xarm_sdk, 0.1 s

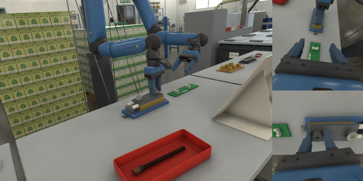R 367 -240 72, 0 0 -100, -28 -96 0, 39. L 445 -60 129, -36 -73 -59, -90 44 0, 80. Base. Camera 667 -1016 390, -43 83 -35, 90 43 -8
right.set_servo_cartesian([366.7, -240.1, 71.8, -179.9, -0.1, -16.5])
right.set_gripper_position(350)
left.set_servo_cartesian([444.8, -60.2, 128.7, 179.6, -54.2, -115.7])
left.set_gripper_position(721)
base.move(0.0, 0.0, 0.0)

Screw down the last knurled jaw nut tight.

right.set_servo_cartesian([366.5, -240.2, 71.4, -179.9, -0.1, -16.0])
right.set_gripper_position(209)
left.set_servo_cartesian([445.0, -60.3, 128.6, 179.6, -54.2, -115.7])
base.move(0.1, 0.0, 0.0)
